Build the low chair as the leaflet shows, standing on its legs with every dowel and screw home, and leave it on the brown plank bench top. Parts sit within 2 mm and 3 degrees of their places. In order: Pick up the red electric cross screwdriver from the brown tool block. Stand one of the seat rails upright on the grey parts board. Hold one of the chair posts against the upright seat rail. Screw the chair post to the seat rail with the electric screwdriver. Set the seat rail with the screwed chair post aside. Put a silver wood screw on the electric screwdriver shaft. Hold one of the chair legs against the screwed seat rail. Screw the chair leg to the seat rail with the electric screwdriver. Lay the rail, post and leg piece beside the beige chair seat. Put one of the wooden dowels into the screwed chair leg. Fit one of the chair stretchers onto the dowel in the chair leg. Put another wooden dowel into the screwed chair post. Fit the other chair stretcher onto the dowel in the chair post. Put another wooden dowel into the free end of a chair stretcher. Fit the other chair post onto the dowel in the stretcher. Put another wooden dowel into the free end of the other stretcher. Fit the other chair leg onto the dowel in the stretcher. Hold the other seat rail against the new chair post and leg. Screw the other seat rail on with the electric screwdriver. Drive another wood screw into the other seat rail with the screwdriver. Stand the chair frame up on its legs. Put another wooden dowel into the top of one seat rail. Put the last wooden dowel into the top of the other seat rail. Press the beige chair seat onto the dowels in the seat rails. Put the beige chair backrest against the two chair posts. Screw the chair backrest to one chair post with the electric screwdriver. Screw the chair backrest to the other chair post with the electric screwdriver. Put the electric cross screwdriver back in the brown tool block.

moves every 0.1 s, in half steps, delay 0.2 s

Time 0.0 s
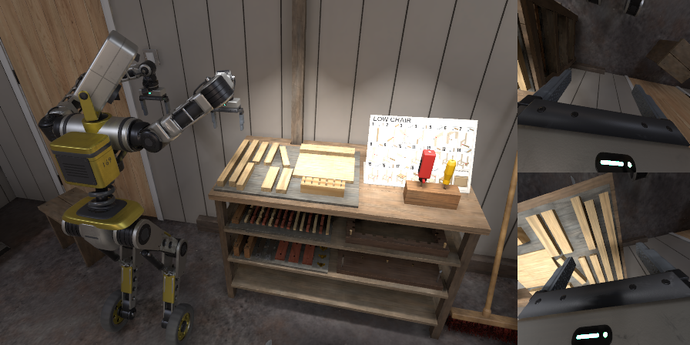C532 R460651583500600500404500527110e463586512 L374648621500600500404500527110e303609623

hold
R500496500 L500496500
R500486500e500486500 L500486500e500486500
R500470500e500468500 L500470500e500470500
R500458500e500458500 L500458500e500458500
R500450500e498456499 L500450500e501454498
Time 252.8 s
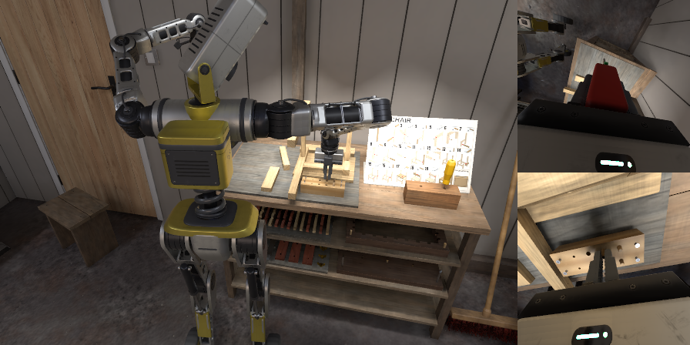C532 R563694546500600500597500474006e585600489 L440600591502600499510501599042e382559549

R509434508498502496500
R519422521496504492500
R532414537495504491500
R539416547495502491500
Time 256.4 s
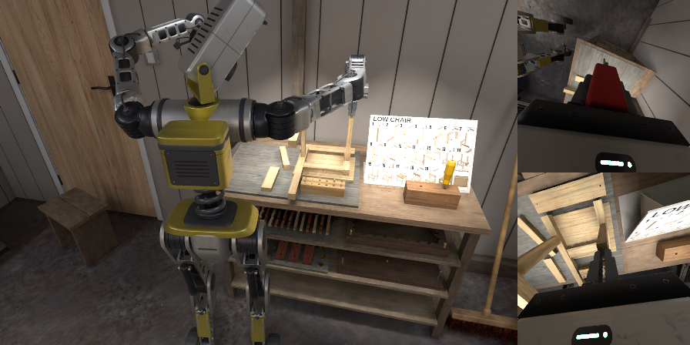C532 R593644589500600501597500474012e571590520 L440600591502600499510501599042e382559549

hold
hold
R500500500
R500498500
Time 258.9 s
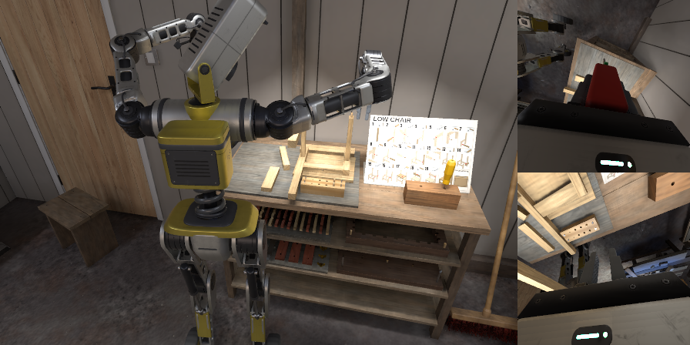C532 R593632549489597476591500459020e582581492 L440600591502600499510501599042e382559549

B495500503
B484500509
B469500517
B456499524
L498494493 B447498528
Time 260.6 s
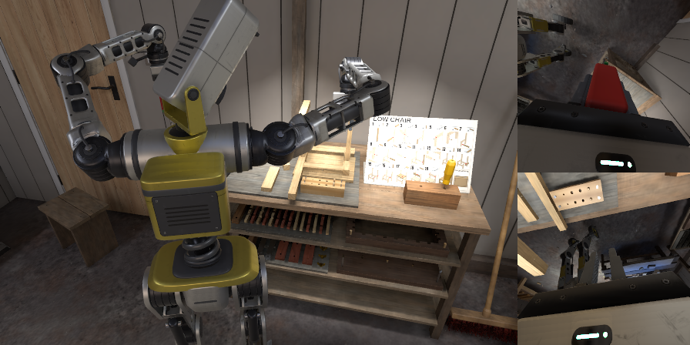C532 R569632532495597474598500482020e571581476 L410600536502600500486501599042e363559479

B499500538
B500500520
R504500498 L503496500 B504500506
R505500497 L504496501 B515500502
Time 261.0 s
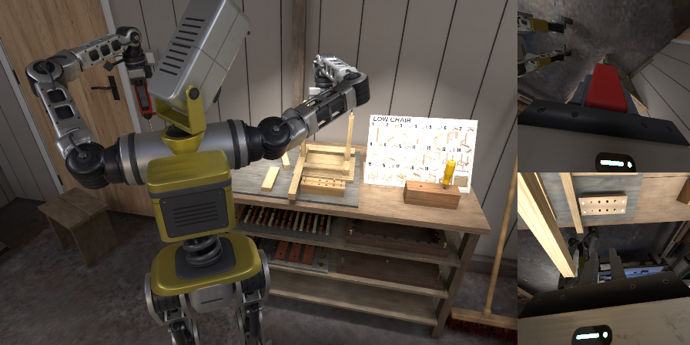C532 R552632546499597474600500495020e564581489 L395600529502600500473500596042e356559468

B528500506
L498502506 B541501510
B551501513
B557501515
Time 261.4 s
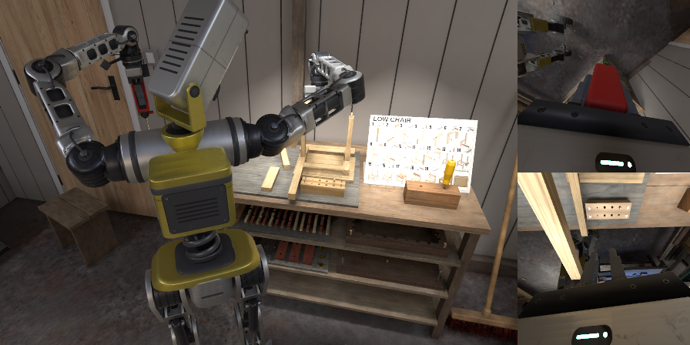C532 R549632555499597474600500497020e560581501 L392600536502600500472500596042e353559477

B560501516
B560501516
B557500515
B550500513
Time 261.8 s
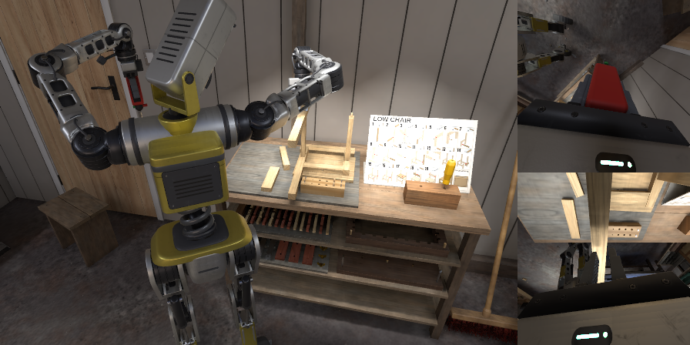C532 R535632584500597474600500502020e548581532 L379600558502600500467500594042e343559498

B541501511
B530501508
B517500504
hold
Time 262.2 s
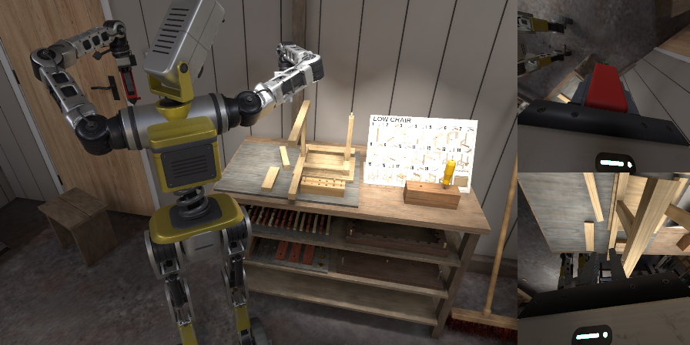C532 R523632608501596474600500505020e539581553 L368600575502600500464501593042e335559512

hold
hold
hold
hold
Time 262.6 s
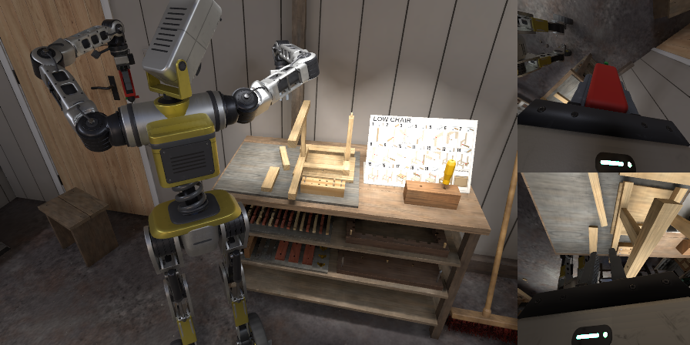C532 R522632610501597474600500506020e539581554 L367600577502600500463500593042e335559513

hold
hold
R500514500
R497534503
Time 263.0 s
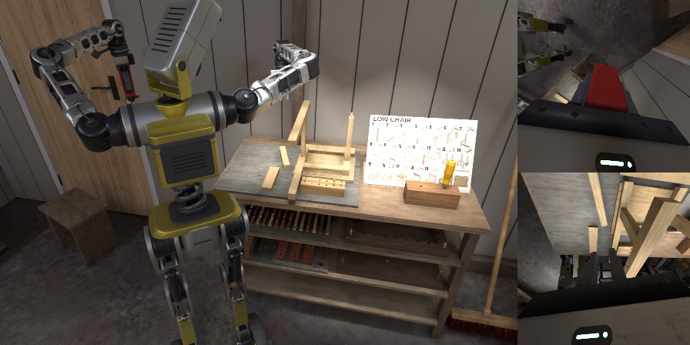C532 R522632610501597474600500506020e539581554 L367600577502600500463501593042e335559513

R497562507e499524507
R495586509e497536513
R497598507e497536510
R497596507502500501516
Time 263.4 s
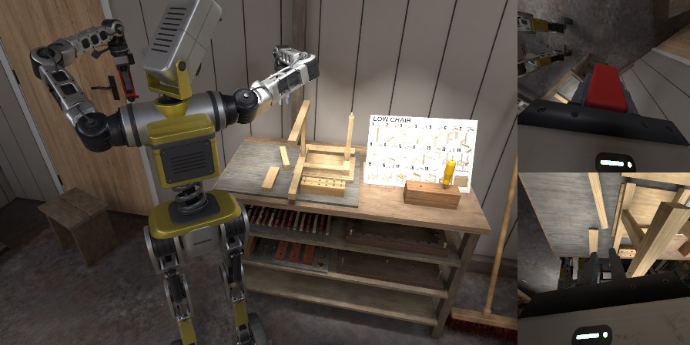C532 R521642611501596474600500506020e539586556 L366600577502600500463500593042e335559513

R499578504
R500560503501500498509
R500556500
R502564501
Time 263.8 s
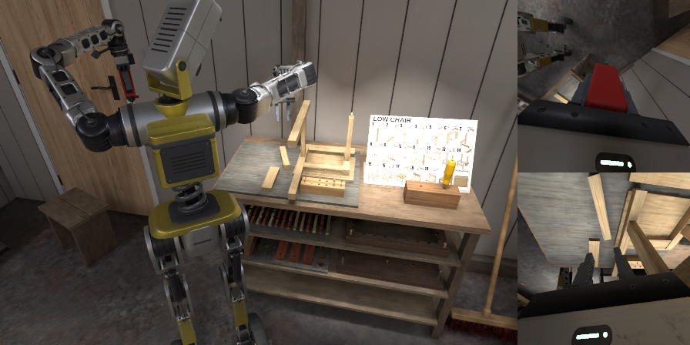C532 R521661612501597474600500506044e537591559 L367600577502600500463500593042e335559513

R504582501
R504596501
R506600499
R506592499502502501500
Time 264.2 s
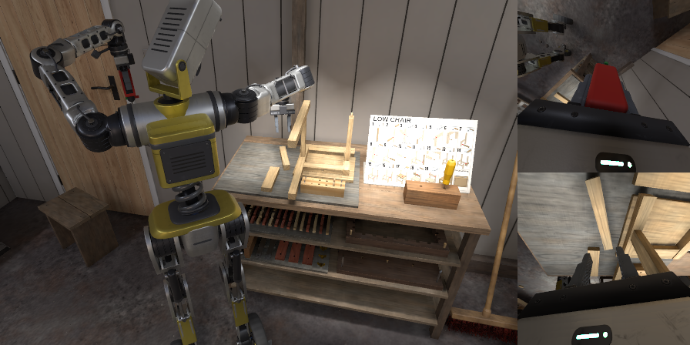C532 R521677613502596474600500506044e533597563 L367600577502600500463500593042e335559513

R503568500
R502542501
R500520500
hold
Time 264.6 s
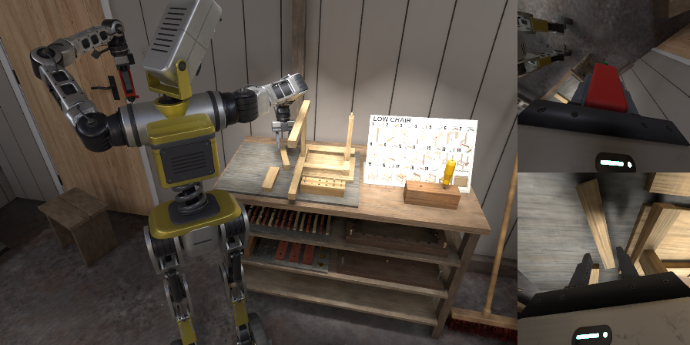C532 R522695613501597474600500505044e528604566 L367600577502600500463500593042e335559513

hold
R502498501
hold
hold
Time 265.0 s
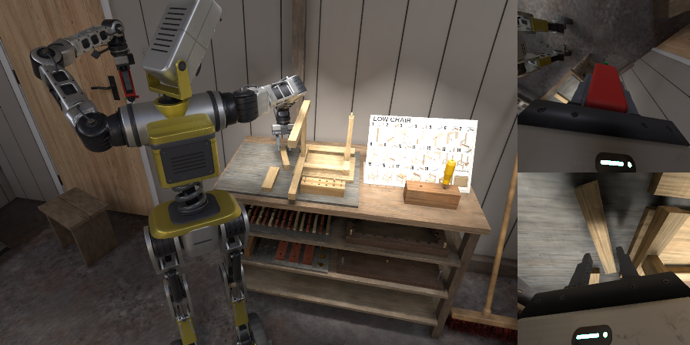C532 R522697613501597474600500505044e528605566 L366600577502600500463501593042e335559513

hold
R500512500
R501524498500498500500
R503534497
R501540496
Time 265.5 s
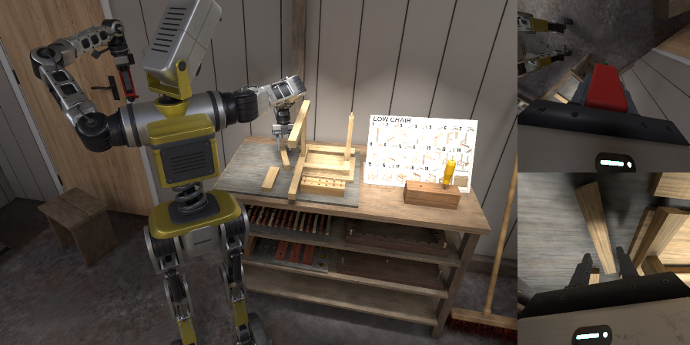C532 R522698613501597474600500505044e527606567 L366600577502600500463500593042e335559513

R501536496
R502528494
R501516496
hold
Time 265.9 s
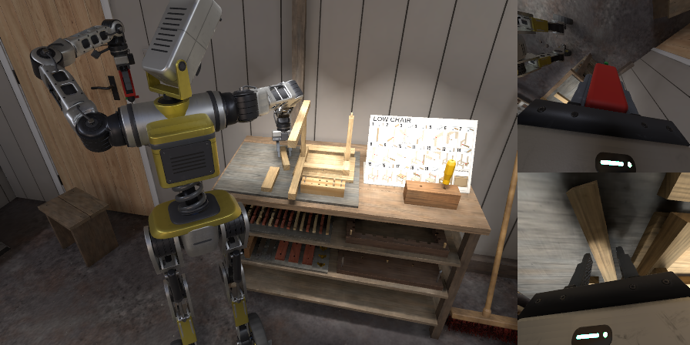C532 R522706612501597474600500506044e525611568 L367600577502600500463501593042e335559513

hold
R500498500500500500460
R500498500500500500460
R500500500500500500462
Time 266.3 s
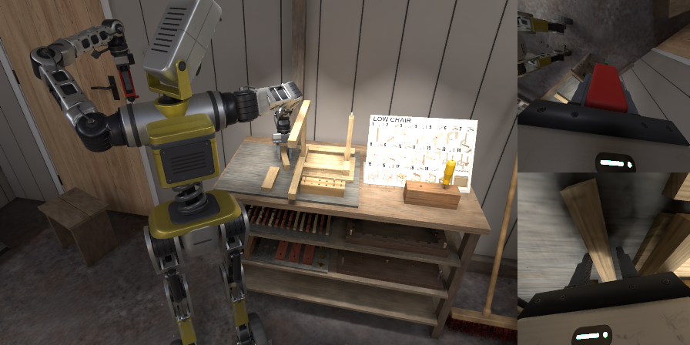C532 R522707611501597474600500506039e525611568 L367600577502600500463501593042e335559513

hold
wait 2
R500484500
R500466500
R500446500500498500500
